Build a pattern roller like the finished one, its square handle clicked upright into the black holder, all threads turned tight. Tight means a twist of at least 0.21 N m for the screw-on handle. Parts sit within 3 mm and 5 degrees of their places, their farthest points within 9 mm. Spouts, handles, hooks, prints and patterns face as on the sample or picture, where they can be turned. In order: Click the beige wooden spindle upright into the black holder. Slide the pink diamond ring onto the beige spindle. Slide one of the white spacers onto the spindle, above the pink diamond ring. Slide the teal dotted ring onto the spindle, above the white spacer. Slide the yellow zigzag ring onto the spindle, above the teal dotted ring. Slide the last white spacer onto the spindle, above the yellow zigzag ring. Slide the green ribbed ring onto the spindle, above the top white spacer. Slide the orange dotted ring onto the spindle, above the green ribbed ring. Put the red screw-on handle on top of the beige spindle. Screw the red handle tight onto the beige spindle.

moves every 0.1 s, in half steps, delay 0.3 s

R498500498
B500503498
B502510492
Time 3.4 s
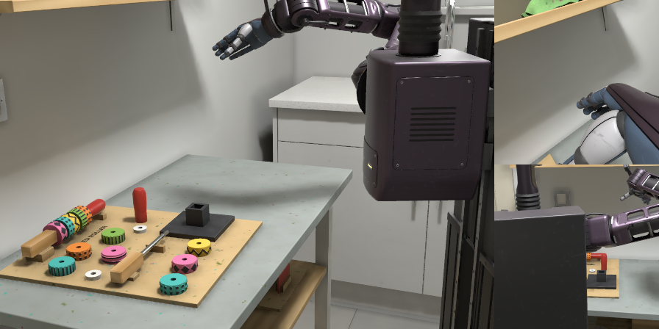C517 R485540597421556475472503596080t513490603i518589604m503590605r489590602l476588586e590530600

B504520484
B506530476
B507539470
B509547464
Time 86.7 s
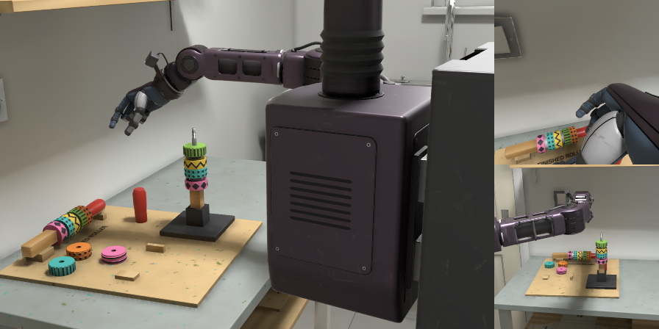C517 R433574549448577462441500581041t513502604i513576605m505536562r492534555l482533550e533544524

R475606484500494500500
R475608484502492500500e459556484
R475606486502492500500
R477600486502494500500
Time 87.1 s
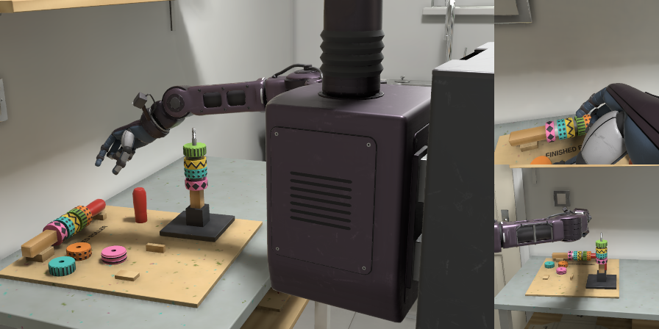C517 R426594546450576458436500577041t513502604i513576605m505536562r492534555l482533550e526554523

R481584486500496500500
R485560489500496500500
R493532493
R498512496
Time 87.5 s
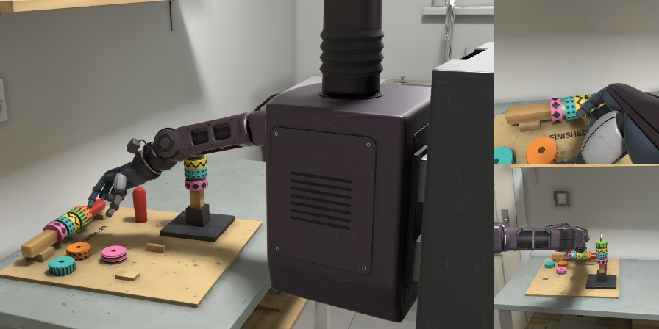C517 R421615543453577456432500573041t513502604i513576605m505536562r492534555l482533550e517567519

hold
hold
hold
hold
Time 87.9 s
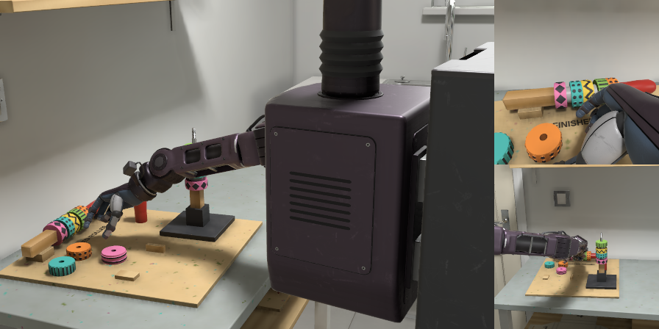C517 R419624542454577455430500572041t513502604i513576605m505536562r492534555l482533550e513573516

hold
R500496498
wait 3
R495502490
R487508483
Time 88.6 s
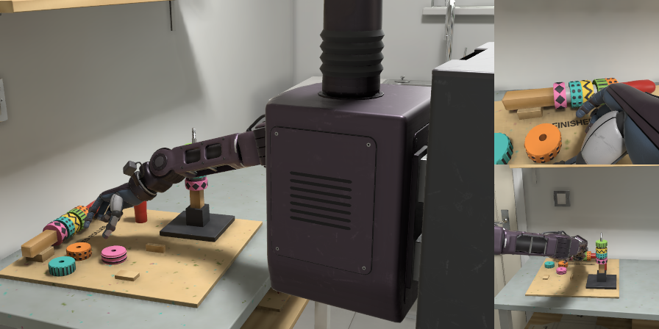C517 R419624542454577455431500572041t513502604i513576605m505536562r492534555l482533550e513573516

R476514472
R469520467
R471522467
R480524476t500507500i500494500
R489520485t500503500i500498500
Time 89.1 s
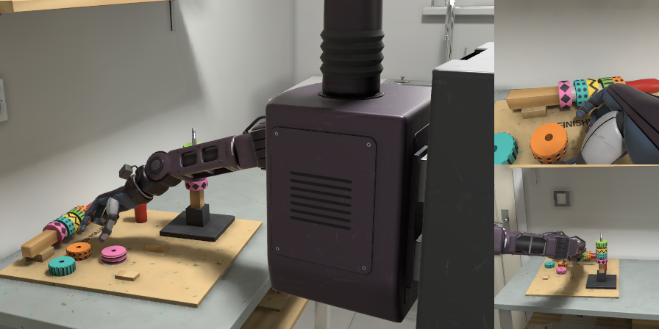C517 R416626540454577455431500572041t513502604i513576605m505536562r492534555l482533550e511574514

R495516492t500508500i500493500m500500499r500500499l500500499
R499508494t500504500m500501500r500500501l500500501
Rt500504500i500495500r500500501l500500501
R500498498t500499500i500499500m500500501
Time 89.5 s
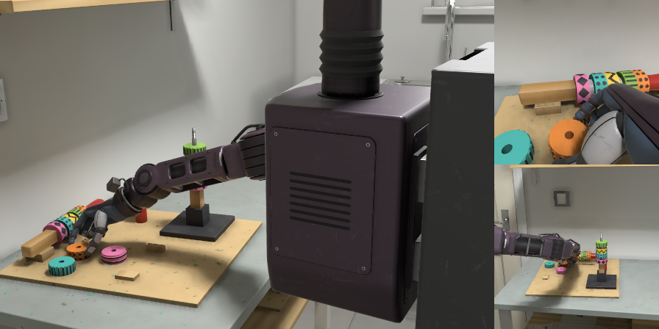C517 R412630535454577455430500572036t513506604i513572605m505536562r492534555l482533550e506577511

R500496498t500504500i500495500m500499500r500500499l500500499
R500484498t501510499i501490499m500500497r500500497l500500498
R502468498t501514499i501487499m500500497l501500498
R512444503m500500497r500500497l501501498
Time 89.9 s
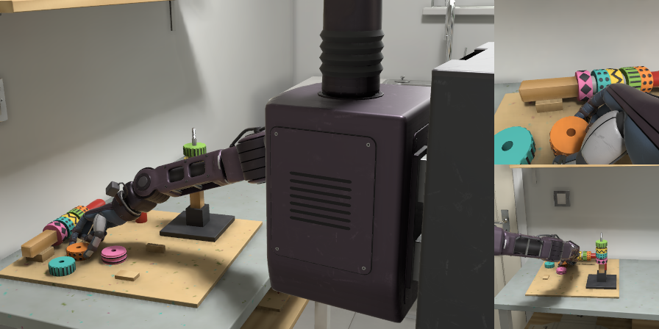C517 R411632535454577455431500572031t513509604i513569605m505537562r492534556l482533550e505578510

R523430510500504500500t501515498i501485498m500500497l501501498e541440540
R544418522500508500500r500500498l500500498e558426547
R562414529500510500500m500500497r500500498l500500498e570424546
R573410536500510500500r500500498l500500498
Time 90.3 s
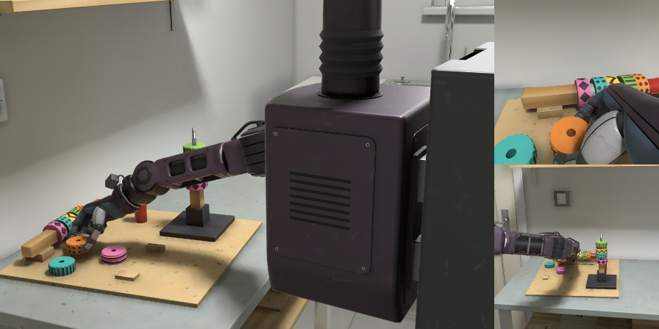C517 R411628535454577455431500572029t513510604i513567605m505537560r492534554l482533548e508574513

R575410537500510500500
R575410537500512500500t500514498m500500498r500500498l500501498
R575410539500512500500
R573412538498512500500
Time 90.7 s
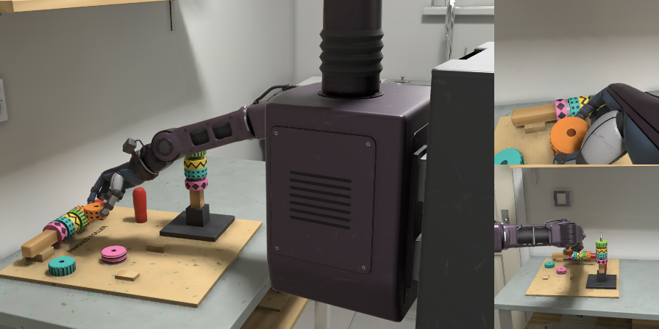C517 R423610542451577459435499576028t513511604i512567606m505537556r492534551l482533545e521559522

R573410538498510500500m500501499r500501499l500501499
R573410536500510500500
R575412537500512500500e562470497
R575422539500514500500
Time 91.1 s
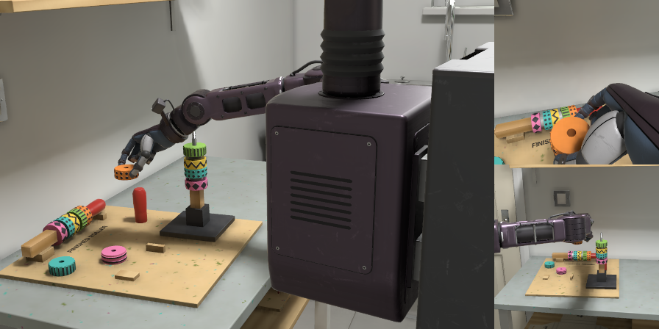C517 R436594549448577463441499581028t512511604i512567606m505537554r492534549l482534544e538550525

R577438541500514500500m500500499r500501499
R579464543500516500500
R577488541500516500500
R560500531500514500500
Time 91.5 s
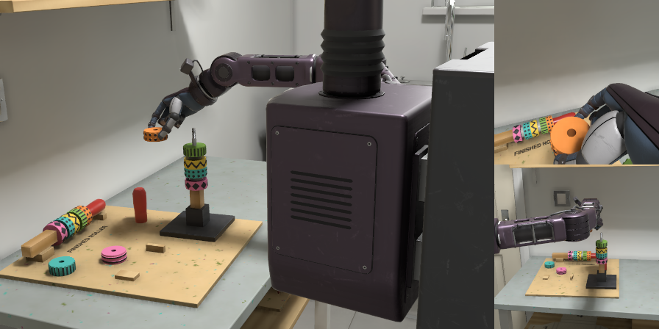C517 R453575558444576468450500586029t512511604i512567606m505538553r492535548l482535543e551545525

R538502519500510498500
R517502508
hold
R500500498
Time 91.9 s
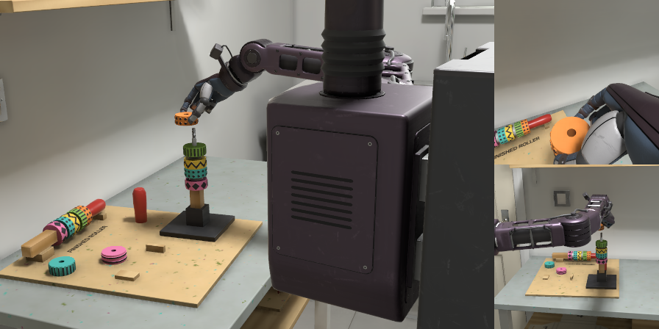C517 R467571567441576474459500591029t512511604i512567606m505538552r492535547l482535543e561546523

hold
hold
hold
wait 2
R498500496
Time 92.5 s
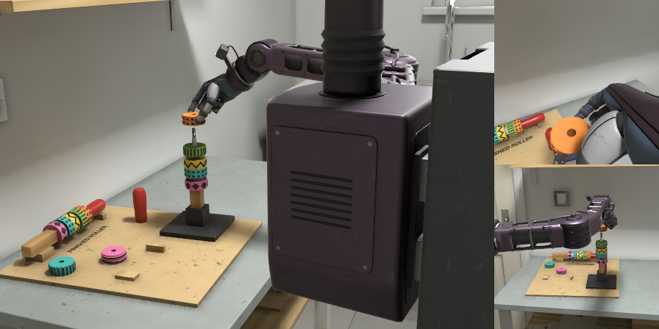C517 R470571568441577475461500592029t512511604i512567606m505538552r492535547l482535543e562546522

hold
hold
R500498498
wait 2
R498502498
R498506500
R498514500
R500522498
R500530498
R500534498
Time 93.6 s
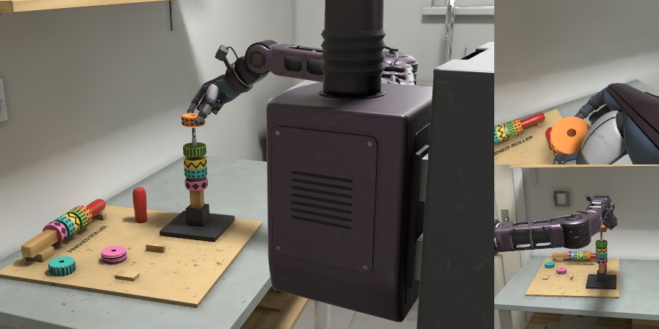C517 R469572569441577475461500592029t512511604i512567606m505538552r492535547l482535543e562546523

R500540498
R500534496
R500524496
R500514498
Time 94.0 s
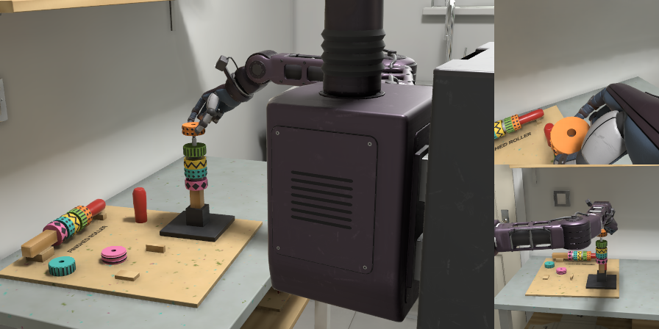C517 R469578569441577475461500592029t512511604i512567606m505538552r492535547l482535543e562548523

hold
hold
Rt500511499i501489499
R498500498t500504500i500496500
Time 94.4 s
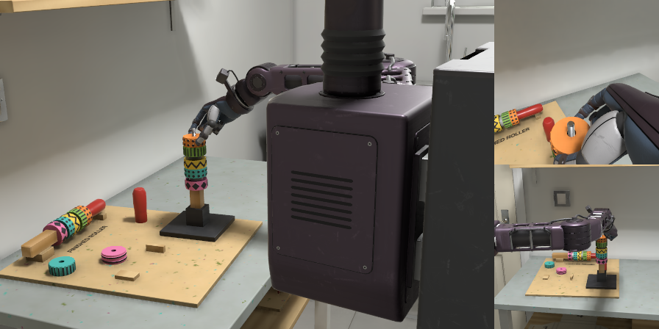C517 R470583569441577475461500592029t512511604i512567605m505538552r492535547l482535543e562549523

Rt500499500i500501500
Rt500497500i500503500
Rt500496500i500504500
hold
Ri500502500m500499502r500500501l500500501
Rm500500505r500500503l500499503
R502498498t500497500i500504500m500500506r500499503l501497503
R520490506m500500505r500499505l500498504
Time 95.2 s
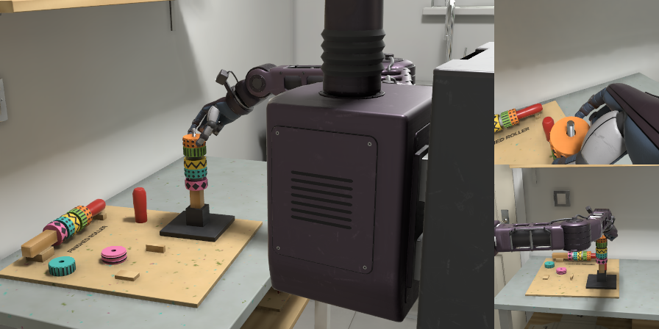C517 R469584569441577475461500592036t512506604i512572606m505538552r492535547l482535543e562549523

R541484512t500505500i500497500m500499506r500499506l500499505
R567480512500502502500t500505500i500497500
R588482504i500497500
R598496482500504500500t500503500i500497500
